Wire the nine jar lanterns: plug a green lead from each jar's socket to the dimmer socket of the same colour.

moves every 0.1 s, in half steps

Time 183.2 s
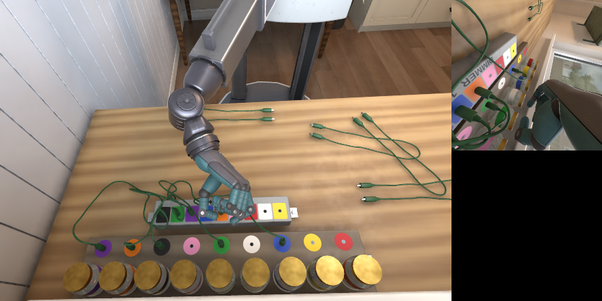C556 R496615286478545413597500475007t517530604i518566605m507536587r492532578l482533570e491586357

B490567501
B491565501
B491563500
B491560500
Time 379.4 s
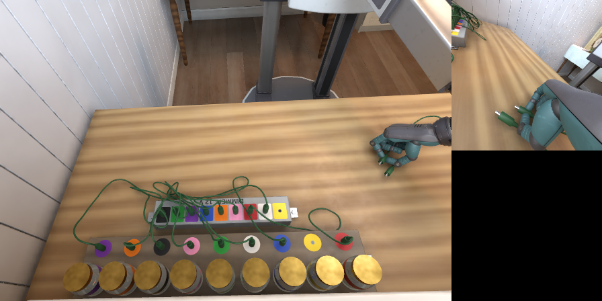C556 R597646337479596479430500571000t518536605i519556603m507532573r492528567l483530558e623594353

Rm500500497r500500497l500501499
hold
R496500499
R484482492503496500500m500501498r499501498
R470462486507490504500
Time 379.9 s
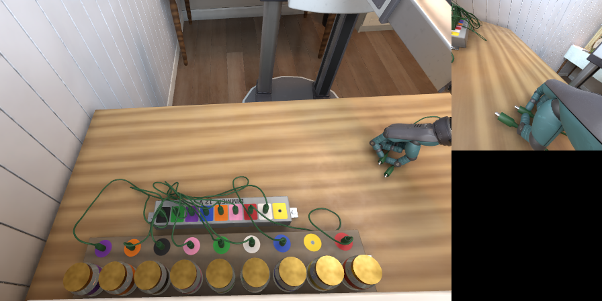C556 R595644336479596480429499571000t518536605i519556603m507532571r492528565l483531557e622593353

R463460482512480507500t501513492i503488493r500500497l501500500
R461472481515472510500t501510493i502490494r500500498
R464480481517468511500t501512492i503489493
R466484482518466513500t501514491i503487491
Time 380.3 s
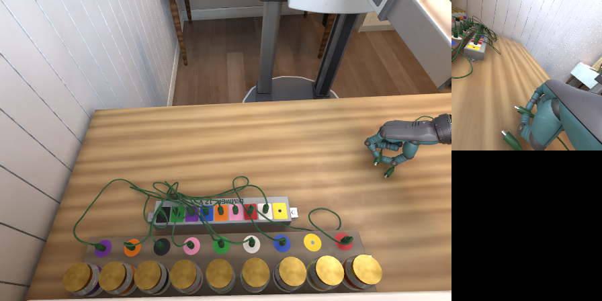C556 R588638333476596486418488556000t518536605i519556603m507532570r492529564l483531556e619590351

R464486483518466513500t501515490i503486490
R464488483518466513500t502517488i504484488
R464488483518466513500
R466488485515468513500i503485489
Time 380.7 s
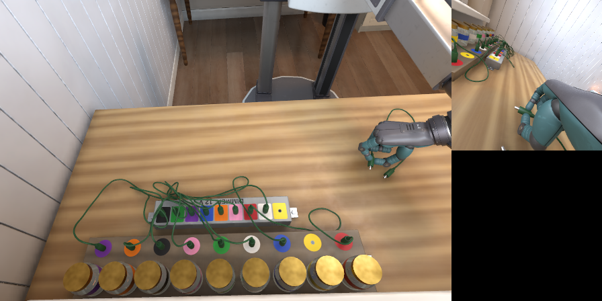C556 R580635330470595493409474531000t517536605i519556603m507532570r492529564l483531556e617591352

R467490483515468513500
R467490483518468513500
R466490482518466513500
R464490483517466511500
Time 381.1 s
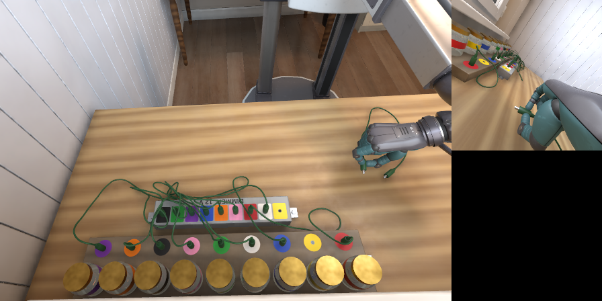C556 R573632326463593497407463505000t517536605i520556603m507532570r492529564l483531556e613592354

R464492483517468511500
R463492482517468511500
R466492482517466511500
R464490483518466513500
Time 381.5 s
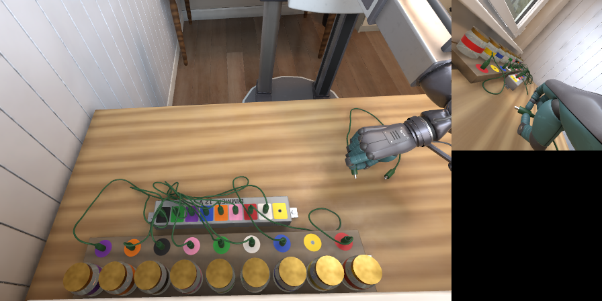C556 R566631323456590500412457478000t517536605i520556603m507532570r492529564l483531556e608592357

R464490483518468513500
R466492482517468511500
R464494481517466511500
R463494482517466511500
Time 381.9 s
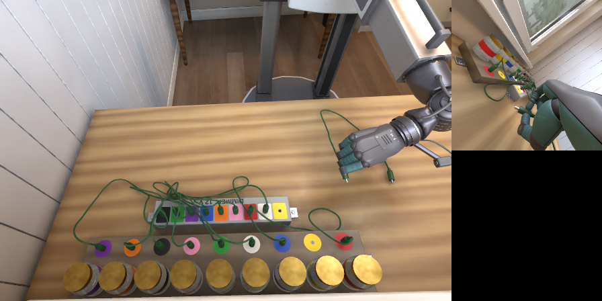C556 R558629319448586500425455452000t517536605i520556603m507532570r492529564l483531556e601592360

R464492483517466511500
R464492483517466511500
R466492482517468511500
R466494482518468513500
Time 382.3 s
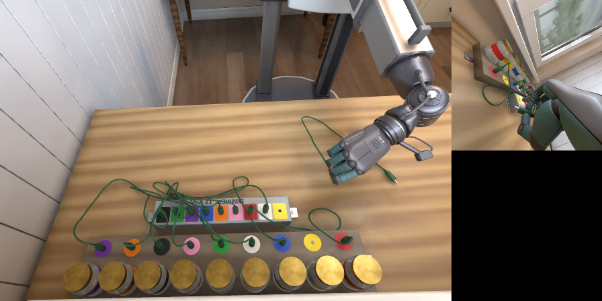C556 R551627316442581498442457430000t517536605i520556603m507532570r492529564l483531556e593592363

R466494482518466513500
R463492482517466511500
R463492482517466511500
R464494483517468511500
